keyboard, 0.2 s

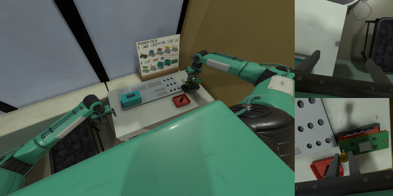R 361 607 599, 0 100 0, 97 0 26, 19. L -284 650 260, 0 100 0, -91 0 -41, 110. Base. Camera 1495, 0 83 55, 100 0 0

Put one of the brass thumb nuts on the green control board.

R> f3 x19
